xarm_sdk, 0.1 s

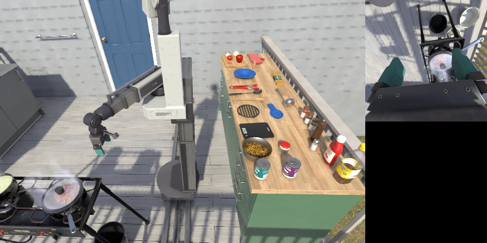R 321 458 1172, 0 0 -100, 0 100 0, 94. Base. Camera -183 1221 1962, 6 -77 -63, -100 -3 -6
arm.set_servo_cartesian([321.3, 458.5, 1171.5, -180.0, 0.0, 180.0])
arm.set_gripper_position(850)
base.move(0.0, 0.0, 0.0)

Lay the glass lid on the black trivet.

arm.set_servo_cartesian([321.2, 458.5, 1150.7, -180.0, 0.0, 180.0])
